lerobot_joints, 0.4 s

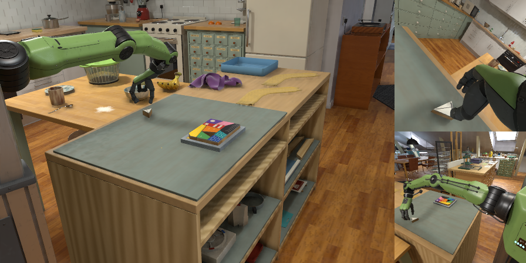R joints -55 99 32 83 67, 310 -671 75, 1 4 -100, 76 65 3, 46, tips 15 16 125, 24 77 125, 6 77 125, -10 40 66. Torso joints 616. Base. Camera -892 -25 516, 73 -56 -40, -62 -78 -3
{"j1.pos": -54.8, "j2.pos": 99.3, "j3.pos": 32.3, "j4.pos": 82.9, "j5.pos": 67.3, "grip.pos": 48, "thumb_x.pos": 15.1, "thumb_y.pos": 16.2, "thumb_z.pos": 124.7, "index_x.pos": 24.2, "index_y.pos": 77.3, "index_z.pos": 125.3, "middle_x.pos": 5.9, "middle_y.pos": 77.0, "middle_z.pos": 125.5, "ring_x.pos": -9.8, "ring_y.pos": 40.2, "ring_z.pos": 66.0, "t1.pos": 615.5, "forward.pos": 0.0, "left.pos": 0.0, "turn_left.pos": 0.0}

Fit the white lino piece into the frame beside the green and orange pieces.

{"j1.pos": -55.5, "j2.pos": 98.4, "j3.pos": 30.3, "j4.pos": 84.5, "j5.pos": 67.2, "grip.pos": 48, "thumb_x.pos": 15.0, "thumb_y.pos": 16.4, "thumb_z.pos": 124.7, "index_x.pos": 24.2, "index_y.pos": 77.3, "index_z.pos": 125.3, "middle_x.pos": 5.9, "middle_y.pos": 77.1, "middle_z.pos": 125.4, "ring_x.pos": -9.8, "ring_y.pos": 40.7, "ring_z.pos": 65.1, "t1.pos": 615.5, "forward.pos": 0.0, "left.pos": 0.0, "turn_left.pos": 0.0}
